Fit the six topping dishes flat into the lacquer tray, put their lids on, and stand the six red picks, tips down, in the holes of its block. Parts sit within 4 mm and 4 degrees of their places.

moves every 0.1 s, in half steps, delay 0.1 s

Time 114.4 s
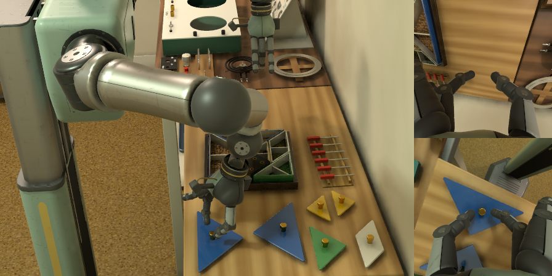C533 R495754532467594494451488586026t500477645i523599632m500521646r477599632e502645479 L535726684500599485502515599029t500524645i523397629m500477646r477403634e472642730

R498514498t500505500m500495500e500522496
R498506498t500505500m500495500e500510498
Rt500505500m500495500
Rt500505500m500498500
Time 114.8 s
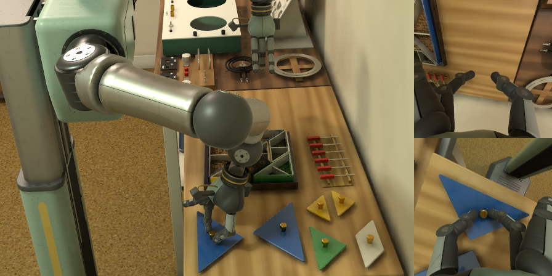C533 R495757532467594494451488586015t500483645i523599632m500515647r477599632e502648478 L535726684500599485502515599029t500524645i523397629m500477646r477403634e472642730

Rt500505500m500501500
Rt500504498i500503497m500493497r500503497
Rt500511495i500501499m500480491r500501499
Rt500518491i500498502m500470484r500498502
R496496500t500519490i500495504m500469483r500495504
R498478500t500513494i500494505m500478490r500494505
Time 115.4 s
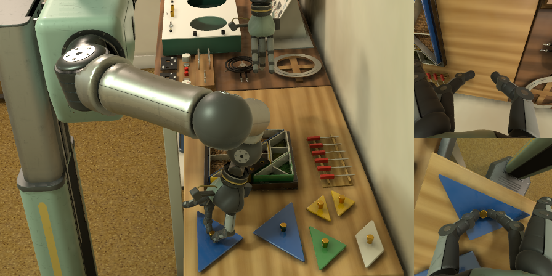C533 R495757532467594494451488586009t500486644i523597634m500513646r477597634e502648478 L535726684500599485502515599029t500524645i523397629m500477646r477403634e472642730

R498458502t500507497i500494505m500487495r500494505
R500438506
R499428518t500509497i500497502m500485494r500497502e498448508
R503434546t500511495i500498501m500482492r500498501e518448533
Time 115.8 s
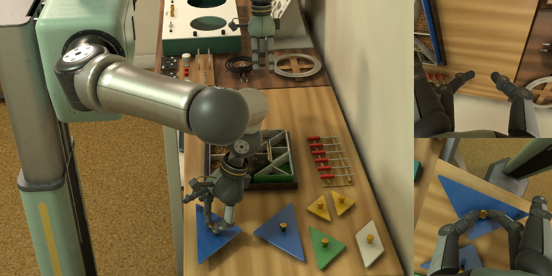C533 R495747534468594494451488586011t500485644i523590639m500513646r477590639e500640477 L535726684500599485502515599029t500524645i523397629m500477646r477403634e471642730

R508452577t500514494i500497502m500479490r500497502e541466558
R510472603500502500500t500516492m500477488e557484585
R510490615t500518491i500497502m500474486r500497502e561498598
R509498621t500519490i500499500m500471484r500499500e558506605
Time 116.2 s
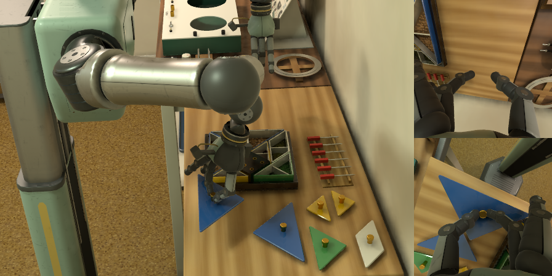C533 R497738552468594494451489587010t500485644i523587641m500512646r477587641e511635494 L535726684500599485502515599029t500524645i523397629m500477646r477403634e472642730

R509498623502502500500t500519491e550508609
R509498623i500499500r500499500e540510610
R509498619502502500500i500496502r500496502e530512610
R511498619e522512611
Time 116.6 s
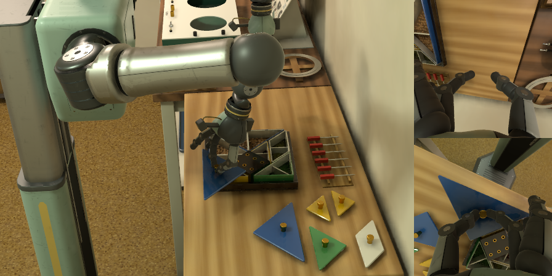C533 R499739579468594494452489587009t500486644i523585642m500512646r477585642e520637519 L535726685500599485502515599029t500524645i523397629m500477646r477403634e471642730

R512500615502502500500i500495502r500495502e514514605
R508508603e507516599
R506516580i500497501r500497501
R503518548
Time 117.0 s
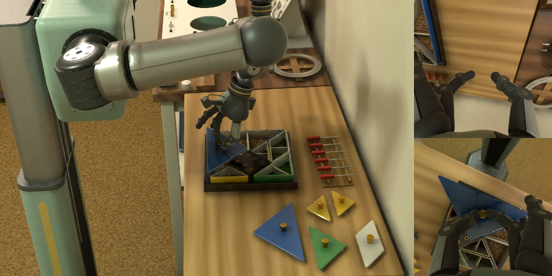C533 R502740603467594495453488587009t500486644i523580644m500512646r477580644e522641541 L535726685500599485502515599029t500524645i523397629m500477646r477403634e472642730

R501518518
R500510502
R500502498500502498500
hold
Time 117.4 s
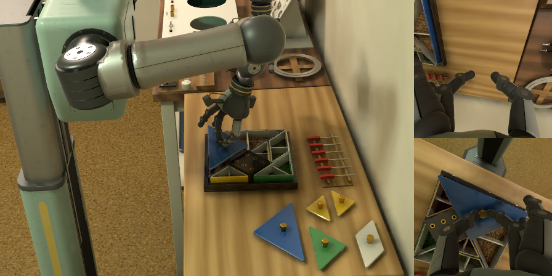C533 R502744608467594495453488588009t500486644i523579644m500512646r477579644e522643544 L535726684500599485502515599029t500524645i523397629m500477646r477403634e472642730

hold
hold
hold
hold
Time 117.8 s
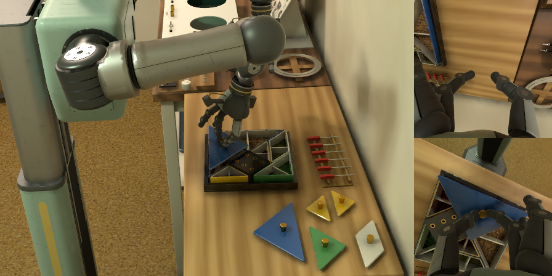C533 R502744608468594495454489588009t500486644i523579644m500512646r477579644e522643544 L535726685500599484502516599029t500524645i523397629m500477646r477403634e472642730

hold
hold
R498496496
hold
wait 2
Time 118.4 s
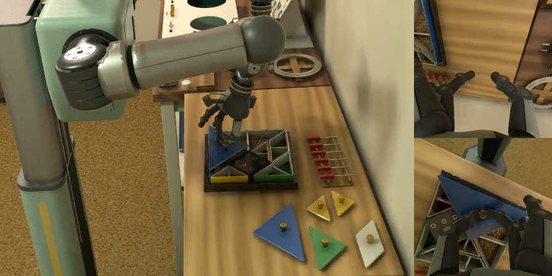C533 R502744608468594495454489588009t500486644i523579644m500512646r477579644e522643544 L535726685500599485502515599029t500524645i523397629m500477646r477403634e472642730

R498498498
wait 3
R496498498502500498500
R496500498
R496504496500502498500
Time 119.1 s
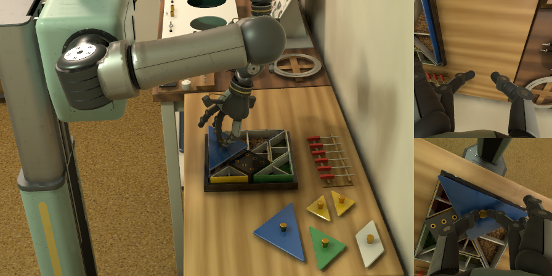C533 R502744608468595496453488588009t500486644i523579644m500512646r477579644e522643543 L535726685500599485502515599029t500524645i523397629m500477646r477403634e472642730

R498510496500502498500
R498514498
R498516498
R498514498
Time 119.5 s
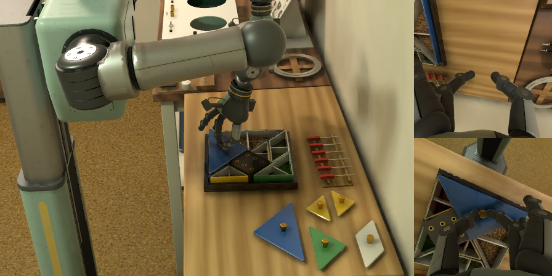C533 R502747608469595496454489588009t500486644i523579644m500513646r477579644e523645543 L535726685500599485502515599029t500524645i523397629m500477646r477403634e472642730

R498510498
hold
hold
hold
hold
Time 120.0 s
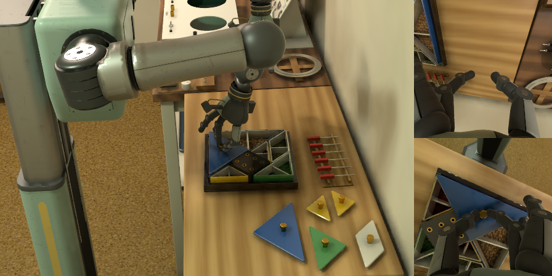C533 R502747608469595496454489588009t500486644i523579644m500513646r477579644e523645544 L535726684500599485502515599029t500524645i523397629m500477646r477403634e472642730

hold
R498504498
R498500498
R496498500
hold
R496502500
R496504500
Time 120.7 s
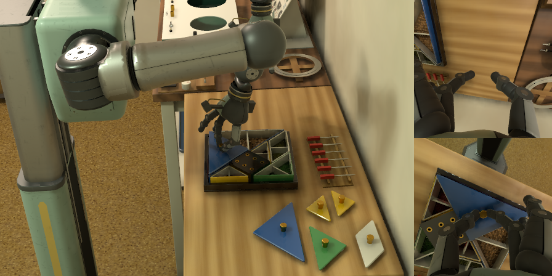C533 R502747608469595496454489588009t500486644i523579644m500513646r477579644e523645544 L535726684500599485502515599029t500524645i523397629m500477646r477403634e472642730

R496506498
R498504498
R498504498
hold
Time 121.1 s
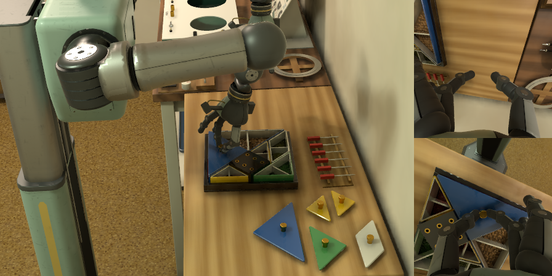C533 R502748608469595496454489588009t500486644i523579644m500513646r477579644e523646544 L535726685500599485502515599029t500524645i523397629m500477646r477403634e472642730

hold
Rt500514494i500499501m500477489r500499501
R498502498t500505498i500499500m500492497r500499500
Rt500499500i500500499m500500501r500500499
Ri500501500m500501500r500501500
R498500498t500499500i500501500r500501500
R498494498t500499500m500500499
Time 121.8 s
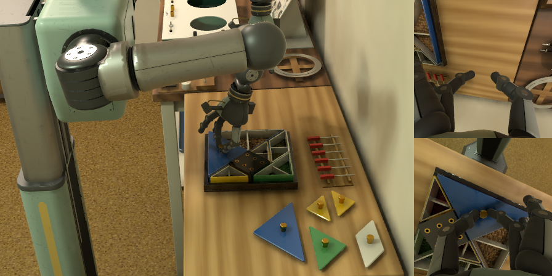C533 R502748608469595496454489588013t500485644i523580644m500515647r477580644e523646544 L535726684500599485502515599029t500524645i523397629m500477646r477403634e472642730

R498476494500502498500t500497500m500502499
R501456486498506498500t500492500i500508496m500507499r500508496
R512446465496520494500t500489500i500514492m500511500r500514492e496460460
R523450439493534490500t500488501i500514492m500511501r500514492
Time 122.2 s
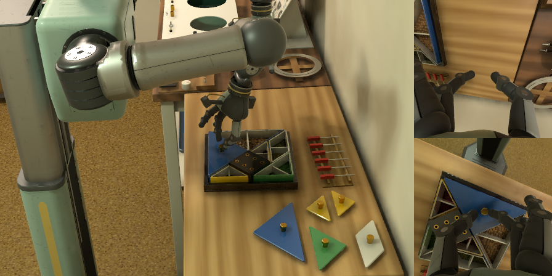C533 R503741605471596497461491591025t500478644i523586641m500521646r477586641e522640538 L535726685500599484502516599029t500524645i523397629m500477646r477403634e472642730

R537468416491548485500i500513491r500513491
R546486396491558483500i500511492r500511492
R548498391491562483500m500502500
R548500389493566482500i500505496r500505496e472496392
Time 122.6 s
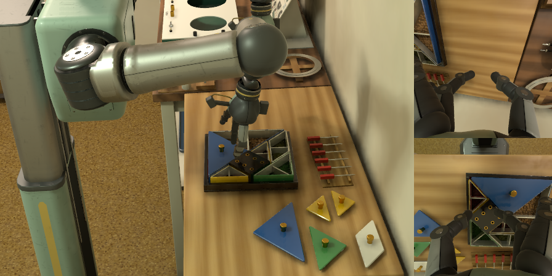C533 R513737584482598500501500600040t500471645i523600631m500528647r477600631e519638515 L535726684500599485502515599029t500524645i523397629m500477646r477403634e472642730

R546500390495566482500e464496392
R546498390497564484500e458502395
R546498388499566484500e450506397
R548500387503566484500e440510398
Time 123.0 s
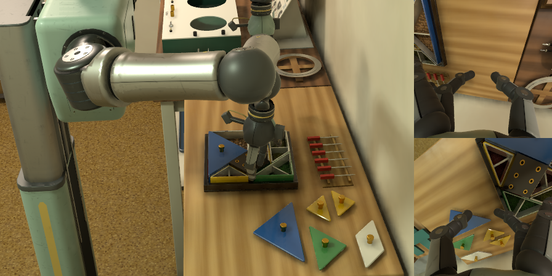C533 R524736560496600504549499587041t500470645i523603629m500528647r477603629e510637491 L535726685500599484502516599029t500524645i523397629m500477646r477403634e471642730

R548504391505564484500
R544510400505560486500
R530528426505544490500 L498498498
R517542455502526494500
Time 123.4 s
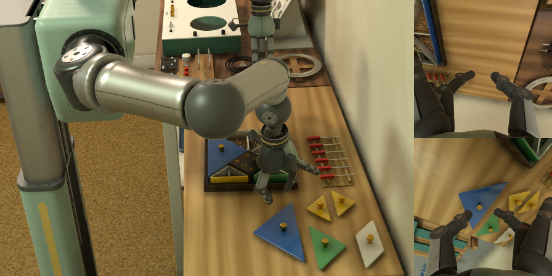C533 R534740540508599507581489558041t500470645i523603629m500528647r477603629e497643474 L535726684500599485502515599029t500524645i523397629m500477646r477403634e472642730

R507548478500512496500
R502548494500504498500
R500532500
R498516500e506504504
